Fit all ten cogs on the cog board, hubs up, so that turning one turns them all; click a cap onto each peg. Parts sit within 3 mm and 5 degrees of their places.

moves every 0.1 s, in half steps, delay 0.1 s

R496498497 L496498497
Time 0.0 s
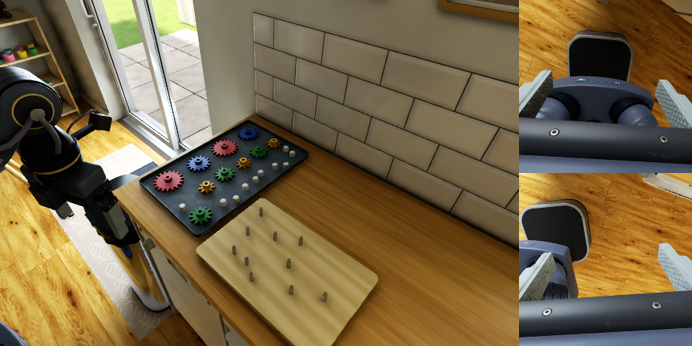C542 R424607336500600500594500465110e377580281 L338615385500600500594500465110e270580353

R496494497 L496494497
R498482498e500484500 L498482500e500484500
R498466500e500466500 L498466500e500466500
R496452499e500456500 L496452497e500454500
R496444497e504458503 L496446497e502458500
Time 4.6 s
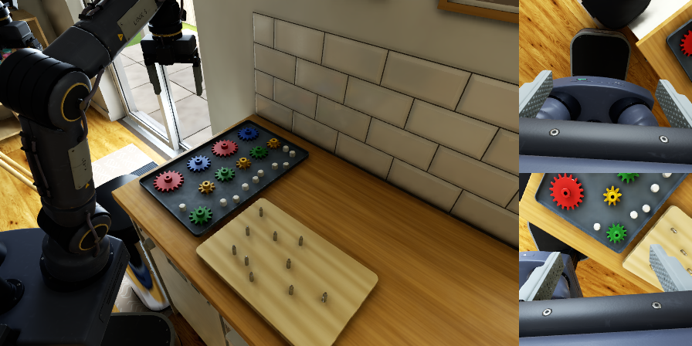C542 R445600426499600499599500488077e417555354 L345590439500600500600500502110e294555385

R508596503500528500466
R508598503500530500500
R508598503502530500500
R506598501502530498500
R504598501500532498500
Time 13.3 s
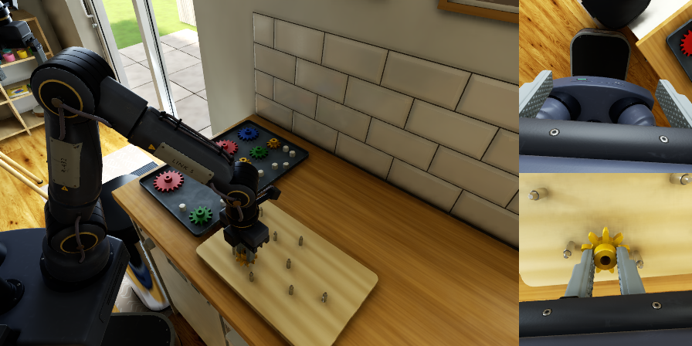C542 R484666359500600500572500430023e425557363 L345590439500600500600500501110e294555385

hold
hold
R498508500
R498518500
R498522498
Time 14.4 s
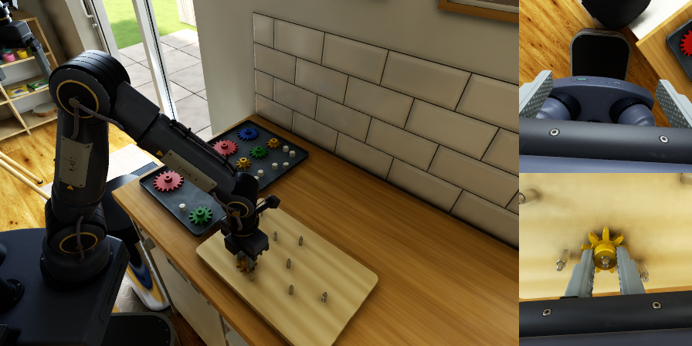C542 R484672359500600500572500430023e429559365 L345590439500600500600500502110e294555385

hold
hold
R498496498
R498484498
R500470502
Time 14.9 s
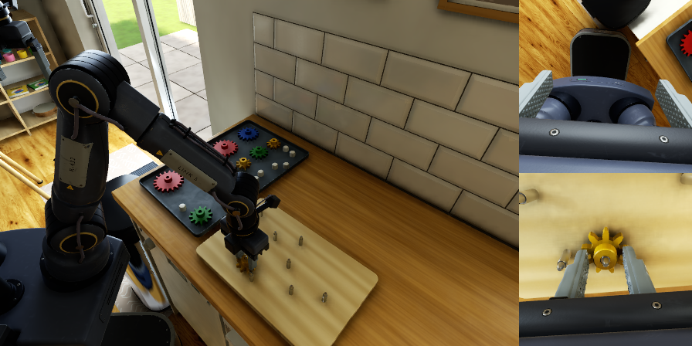C542 R484671359500600500572500430036e428559365 L345590439500600500600500502110e294555385

R505456519
R514454539
R521464566
R526480587 L498500500
R526490602
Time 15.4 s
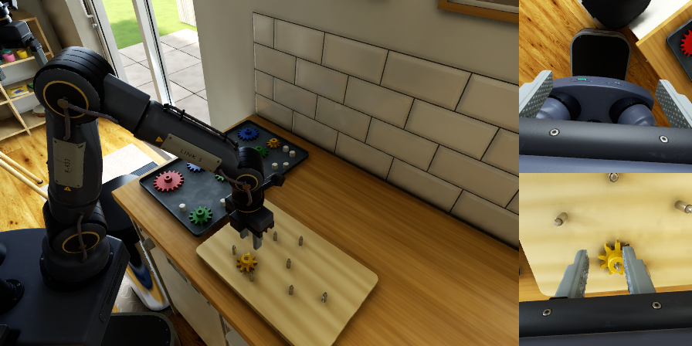C542 R488663369500600500572500430036e425557363 L345590439500600500600500502110e294555385

R521496603e527514519
R515498604
R510498599
R505498602502500498500
R501498606
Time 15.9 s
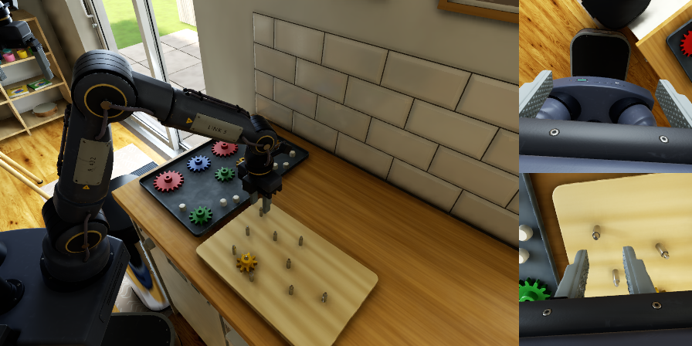C542 R493662397500600499572500430036e432561369 L345590439500600500600500502110e294555385

R495498603
R489498602
R483498603
R477498602
R471498601
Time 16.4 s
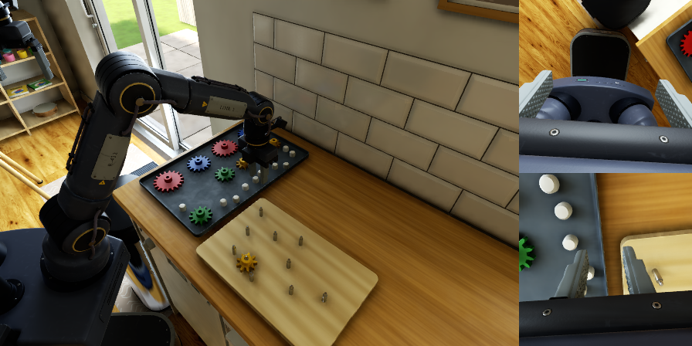C542 R491662425500600500572500430036e437566380 L345590439500600500600500502110e294555385

R467500598
R462504597
R460510595
R461518579
R465526563
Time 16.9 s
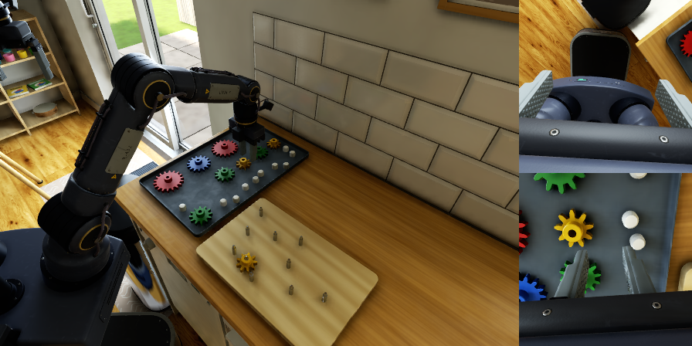C542 R481665452500600500572500430036e438573396 L345590439500600500600500502110e294555385

R478528537
R489526518
R495516505
hold
hold
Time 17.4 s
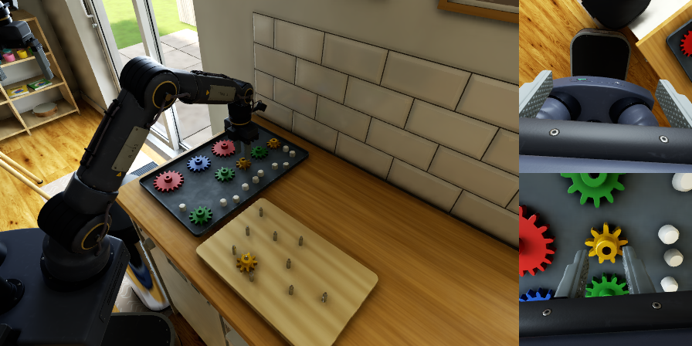C542 R478670458500600500572500430036e438576400 L345590439500600500600500501110e294555385

hold
hold
hold
R499496496
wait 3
R498512498
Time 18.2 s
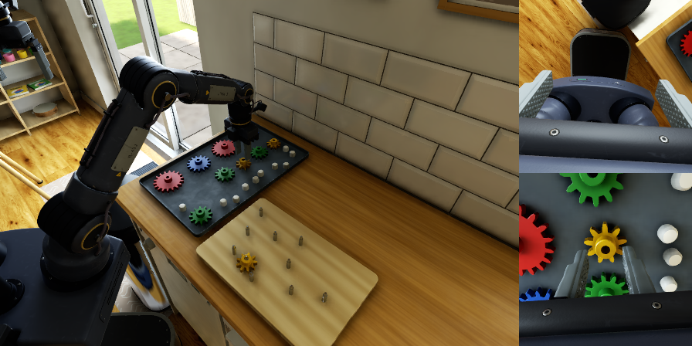C542 R478670458500600500572500430036e438576400 L345590439500600500600500502110e294555385

R497526495
R497532495
R498524498
R498516498
hold
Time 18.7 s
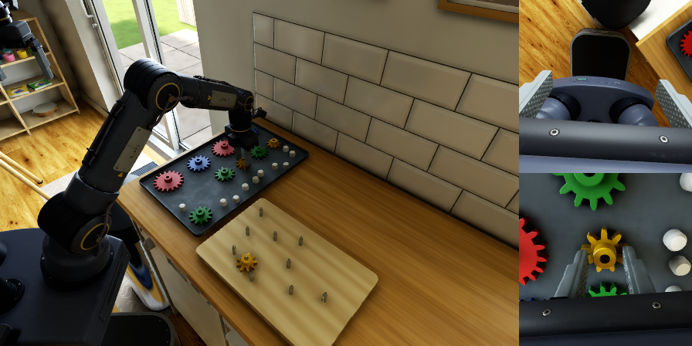C542 R478677457500600500572500430036e439578402 L345590439500600500600500502110e294555385

R498500498
R498498500500500500464
hold
hold
hold
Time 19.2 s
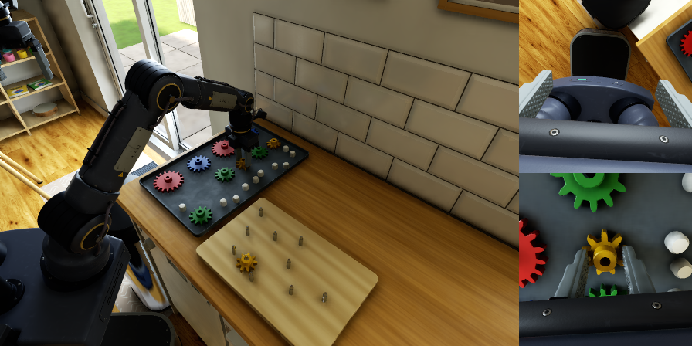C542 R478677458500600500572500430035e439578402 L345590439500600500600500502110e294555385

hold
hold
R498496498
R498484498
R499468496
R497452493
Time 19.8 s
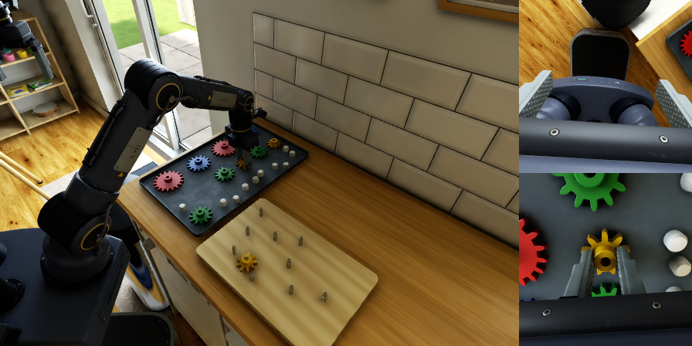C542 R478675458500600500572500430023e439578402 L345590439500600500600500502110e294555385

R496444487
R497448483
R497464479
R498482486
hold
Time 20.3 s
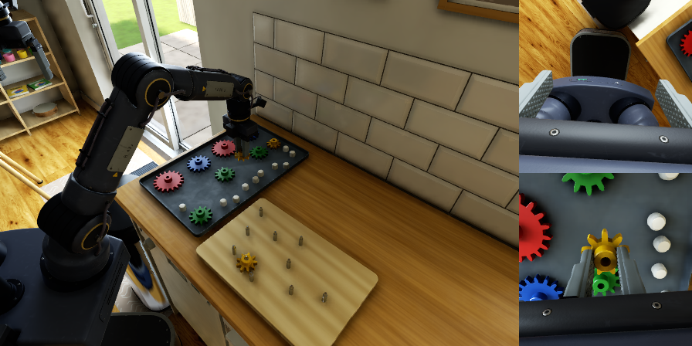C542 R478664454500600500572500430023e437572396 L345590439500600500600500502110e294555385

hold
hold
R498484488
R499468471
R497464445500502500500
R495472420500504500500
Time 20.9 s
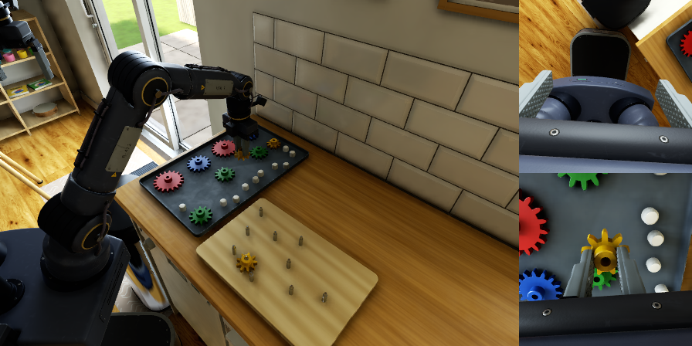C542 R478661452500600500572500430023e436570393 L345590440500600500600500502110e294555385

R496480404500504500500
R497486394500506500500
R496494392500506500500
R495496394500506500500
R496498392498506500500
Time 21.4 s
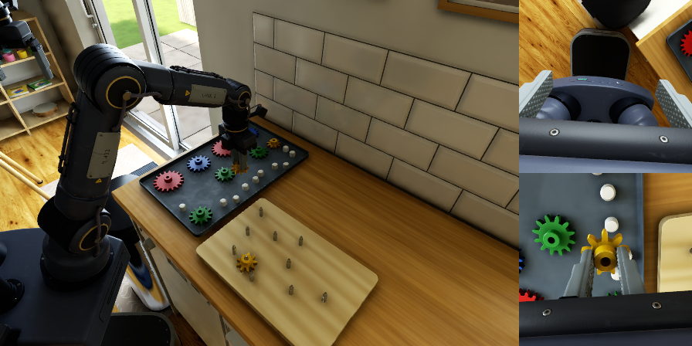C542 R477657427500600501569500427023e430561376 L345590439500600500600500502110e294555385

R496498390498506502500
R496498392500506502500
R496498390500508500500
R496498392500508500500
R496498390498506500500
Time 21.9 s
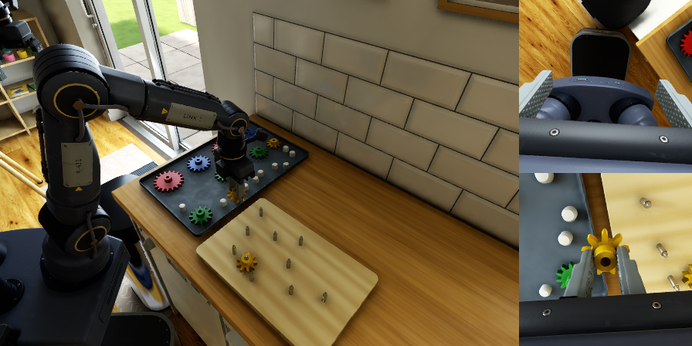C542 R477657399500600501564501423023e422556362 L345590439500600500600500502110e294555385

R495498394498506500500
R497500396
R497504406500504500500
R497512422500504500500
R497520455
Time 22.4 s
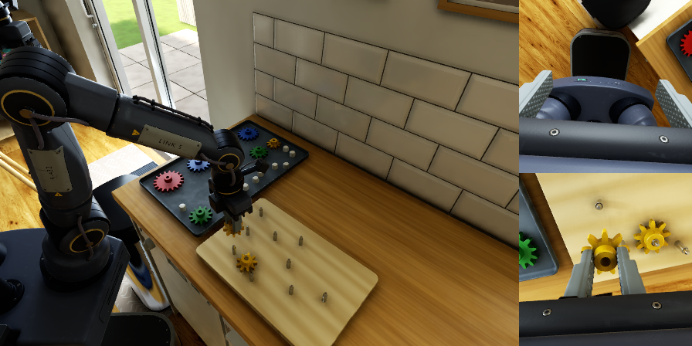C542 R476658370500600501560501420023e414554354 L345590439500600500600500502110e294555385

R497522481498502500500
R497516495
hold
hold
hold
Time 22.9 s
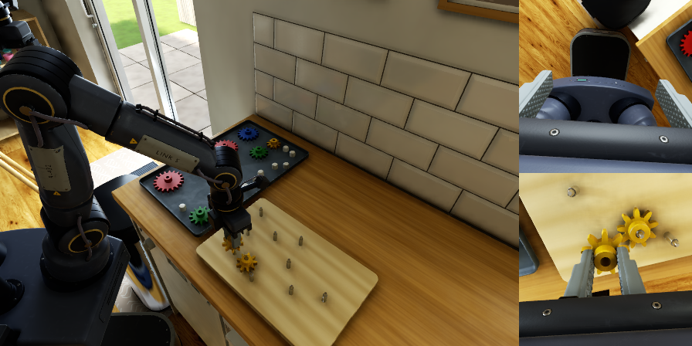C542 R476662366500600500559500419023e416554356 L345590439500600500600500502110e294555385

R500506502
R500514502502500498500
R498518502
R496518499
R498518500
R498516498
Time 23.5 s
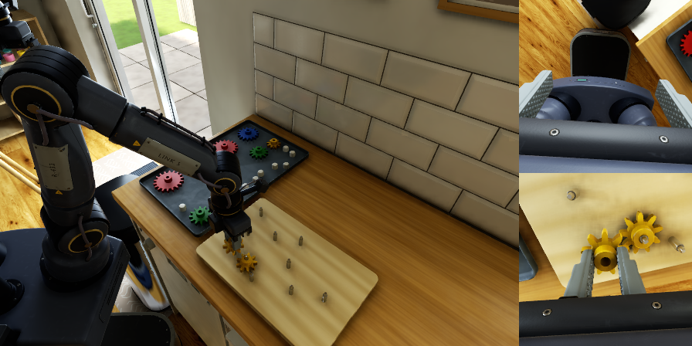C542 R476665367500600501559500419023e418555358 L345590439500600500600500502110e294555385

hold
R498502498
hold
hold
R498508500
R498516500
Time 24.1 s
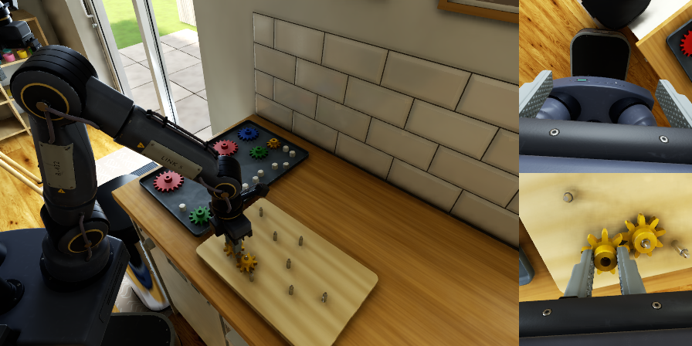C542 R477668367500600501559500419023e420555360 L345590439500600500600500502110e294555385

R498522498
R496520497
R496512497
hold
hold
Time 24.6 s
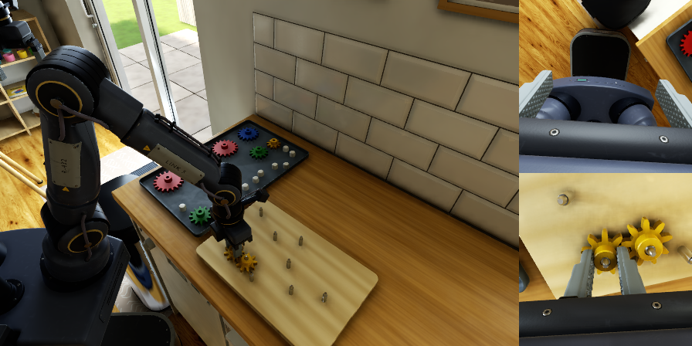C542 R476673367500600500559500419023e423556362 L345590439500600500600500502110e294555385

R498498500
hold
R498498502
R498500502
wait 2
R498500502500500500515
R498500502500500500512
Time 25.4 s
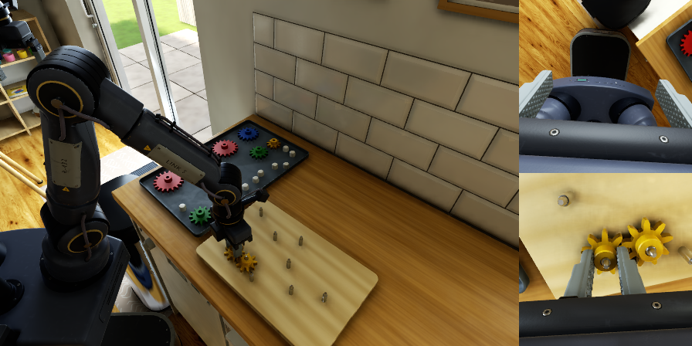C542 R476673367500600500559500419023e423556362 L345590439500600500600500501110e294555385

hold
hold
hold
R498498498
R498490498
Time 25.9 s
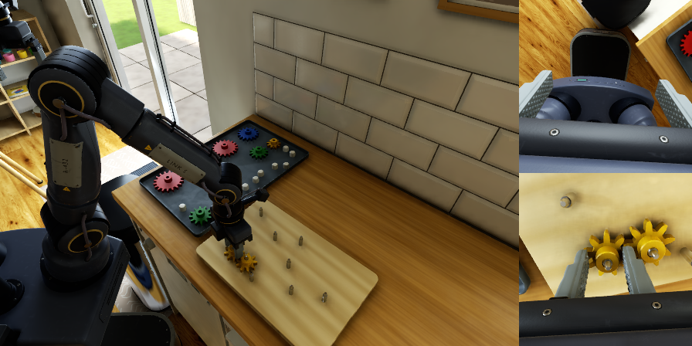C542 R476673367500600500559500419035e423557363 L345590439500600500600500502110e294555385

R498476498
R494460509
R489450529
R481454554500498500500
R470470580500496500500
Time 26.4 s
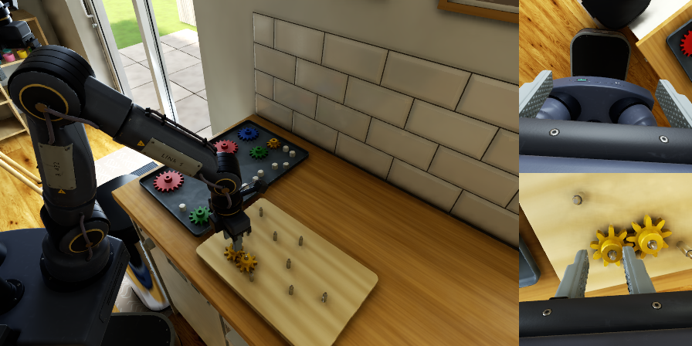C542 R475665371501600500559500419035e417554356 L345590439500600500600500502110e294555385

R462486595500496500500
R456494596502496500500
R449498597502494500500
R444498594500494500500
R439498589500494502500
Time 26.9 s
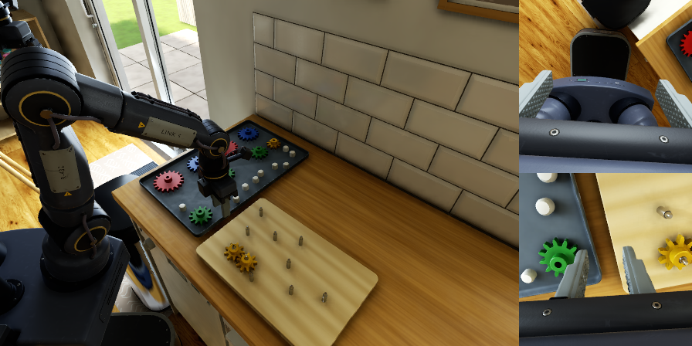C542 R464662396501600500563500422035e418555356 L345590439500600500600500502110e294555385

R435498585502494502500
R427500583502492500500
R422500578502492500500
R419498574502494500500
R416498567500494500500
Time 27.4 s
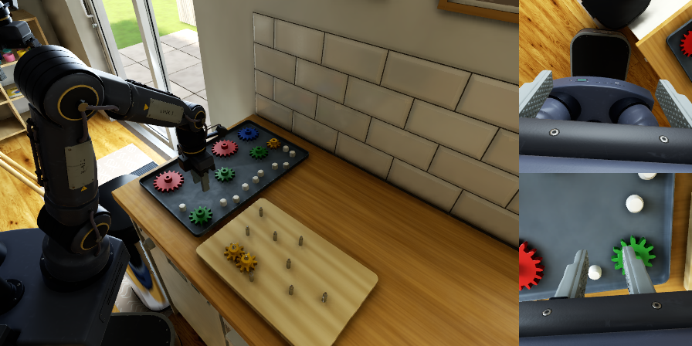C542 R446662418500600500567500426035e422556362 L345590439500600500600500502110e294555385

R413500563500494500500
R409506558502494500500
R413514550502496502500
R425524538502496502500
R443528527502496500500
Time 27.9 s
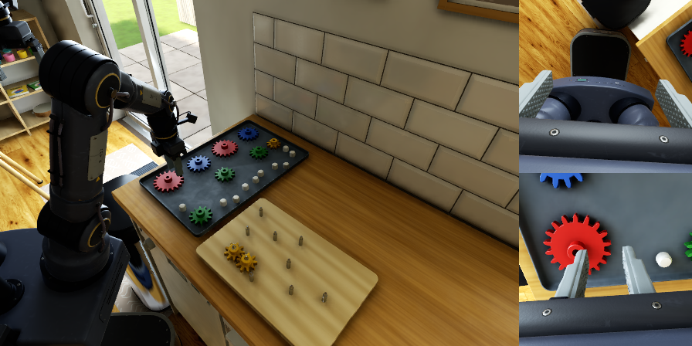C542 R424664434500600500571500429035e425558373 L345590439500600500600500502110e294555385

R467528513
R485522506
hold
R498502498
hold
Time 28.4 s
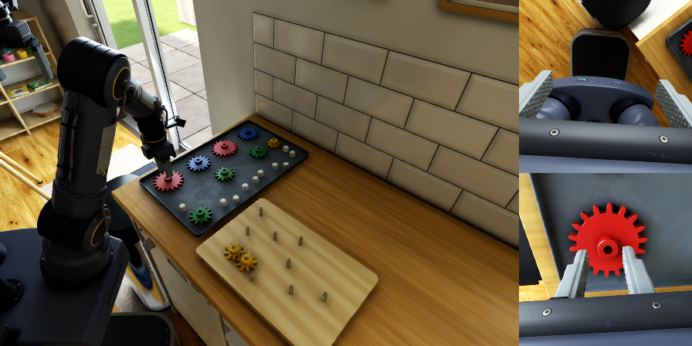C542 R417670437500600500572500430035e425559379 L345590439500600500600500501110e294555385

hold
hold
hold
R501498496
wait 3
R499512496
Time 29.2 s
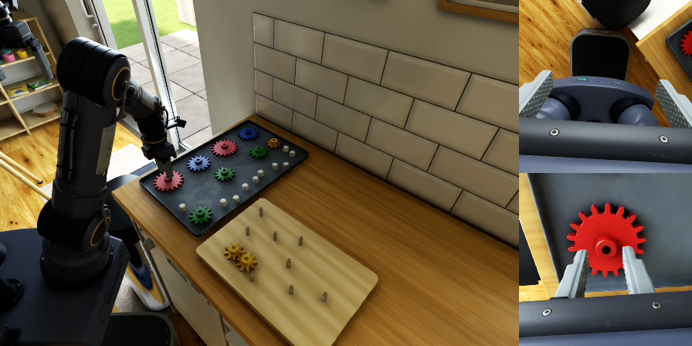C542 R418670437500600501572500430035e425559378 L345590439500600500600500502110e294555385

R499526496
R499530496
R498524498
R498514498
R498506498500500500500
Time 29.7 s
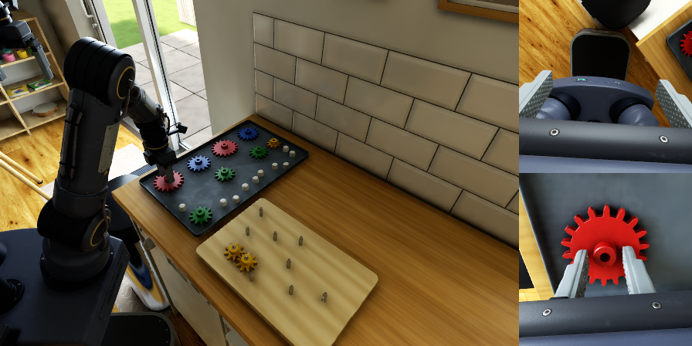C542 R418676436500600500572500430035e426561382 L345590439500600500600500502110e294555385

hold
hold
R500498498500500500464
hold
hold
hold
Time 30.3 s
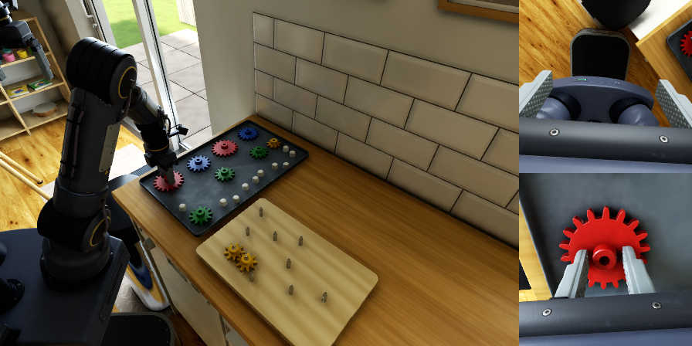C542 R418677436500600500572500430035e426561383 L345590439500600500600500502110e294555385

hold
hold
R498496498
R498486498
R498470498
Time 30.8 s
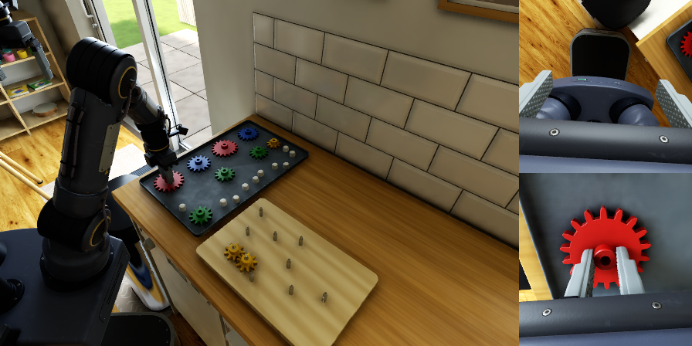C542 R418677436500600500572500430022e426561383 L345590439500600500600500502110e294555385

R501454496
R505444493
R510450489
R512464486
R510482489
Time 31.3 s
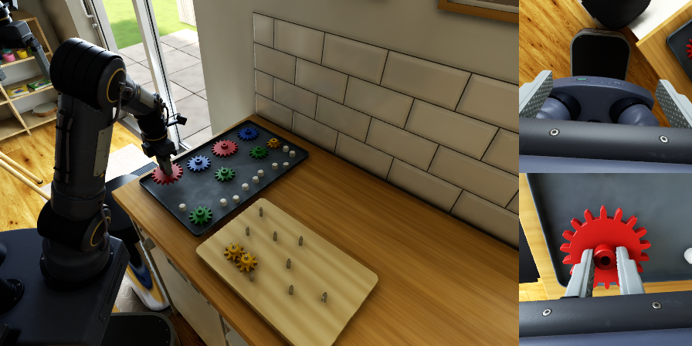C542 R419666435500600500572500430022e424558374 L345590439500600500600500502110e294555385

hold
R498498498
hold
hold
hold
R508482491
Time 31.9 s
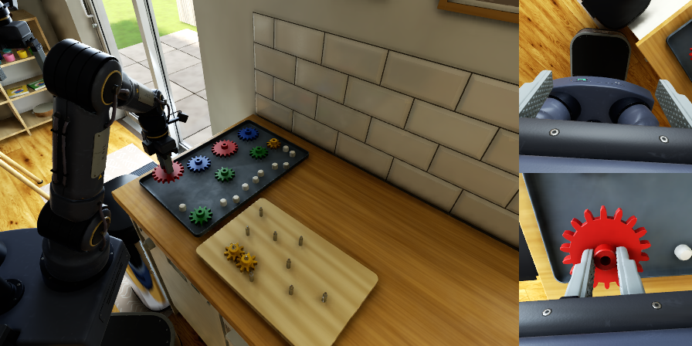C542 R421664434500600500572500430022e424557371 L345590439500600500600500502110e294555385

R521466481
R543464462500498500500
R562472445
R576482434
R583488427
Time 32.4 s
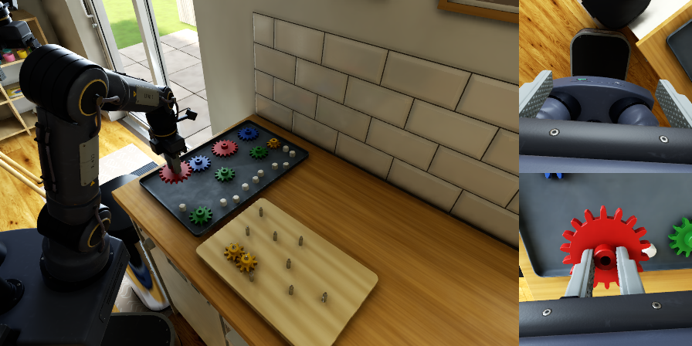C542 R431657425499600500572501431022e422556362 L345590439500600500600500501110e294555385

R585494425498498500500
R585498425
R587498425498498498500
R585498425500498498500
R586498423
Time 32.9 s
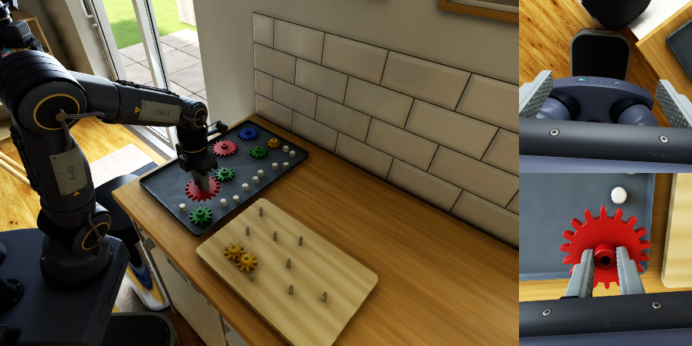C542 R455656406499600500573500432022e417555353 L345590439500600500600500502110e294555385

R585498425500498498500
R587498425
R585500427498498500500
R576506436498498500500
R559512447
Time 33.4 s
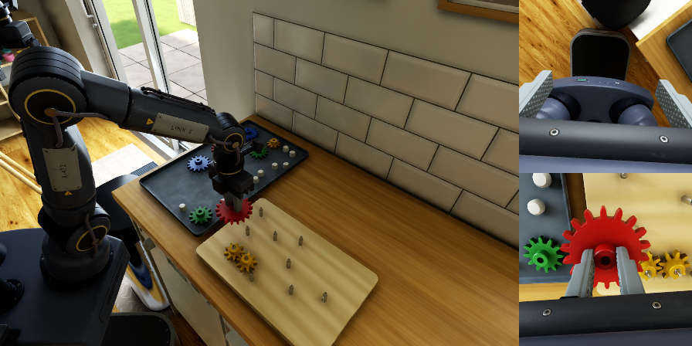C542 R478657387499600500574501433022e419555357 L345590439500600500600500502110e294555385

R534518465
R512522486500498498500
R501516496
hold
hold
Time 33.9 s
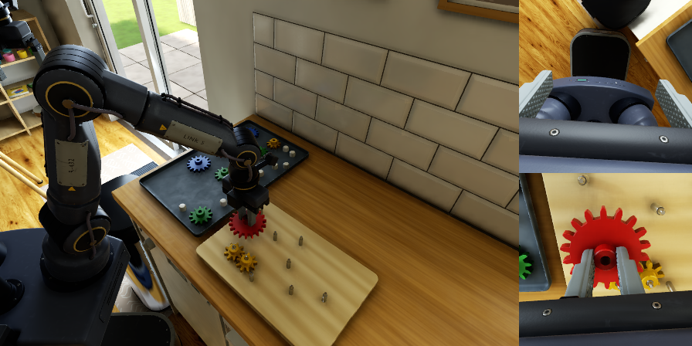C542 R485661381500600500575500434022e424557363 L345590439500600500600500502110e294555385

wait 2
R496508499
R496516499
R496520499
R498516498
R496516497
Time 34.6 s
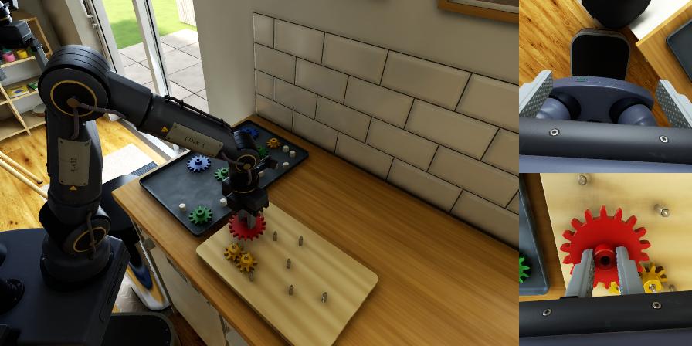C542 R484664382500600500575500434022e425557365 L345590439500600500600500502110e294555385

R498516498
R498510500
hold
hold
hold
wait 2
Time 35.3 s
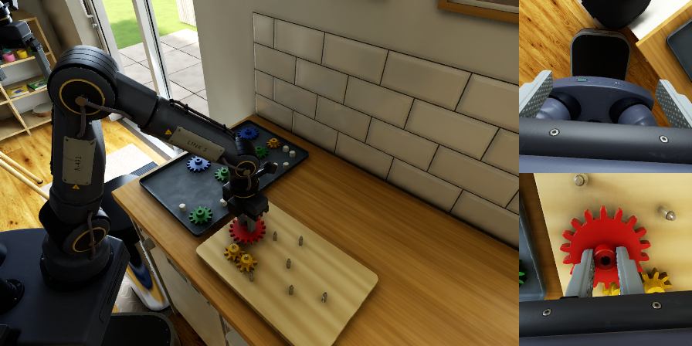C542 R484668381500600500575500434022e427558367 L345590439500600500600500502110e294555385

R496498499
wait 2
R496506499
R496516499502502500500
R496522499
R496522499
hold
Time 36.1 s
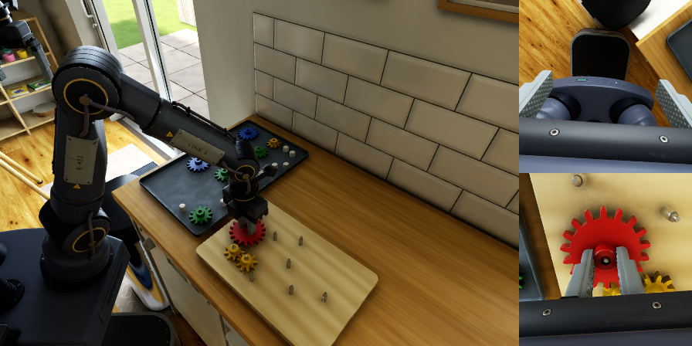C542 R484671381500600500575500433022e428559369 L345590439500600500600500502110e294555385

R496504499
hold
hold
R496500499500500500514
hold
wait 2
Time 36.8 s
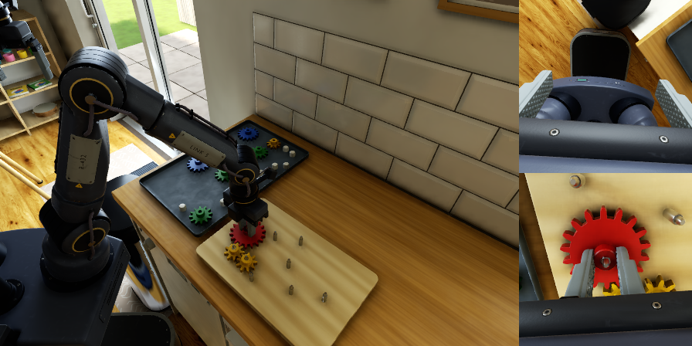C542 R484672381500600500575500433023e429559369 L345590439500600500600500502110e294555385

hold
hold
R498496498
R498482498
R496466501
R479454515
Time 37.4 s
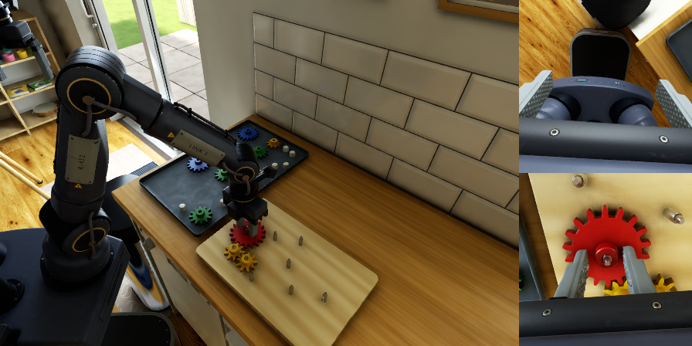C542 R484669382500600500575500433036e427558367 L345590439500600500600500502110e294555385

R461452530
R436464544500502500500
R414480557
R399496556500504502500
R399506548
